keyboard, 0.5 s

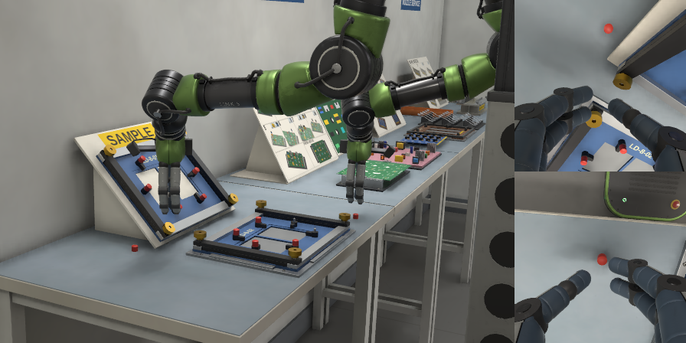R 250 417 1616, 0 100 0, -28 0 -96, 18, tips 0 -18 146, 12 17 147, -12 17 146. L -162 373 1339, 1 100 0, -2 0 100, 15, tips 0 17 145, 12 -16 147, -12 -16 147. Base. Camera 468, 1 22 98, 100 -3 0

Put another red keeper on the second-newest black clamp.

R> x1 L> a30 f10 s9 q36 x1
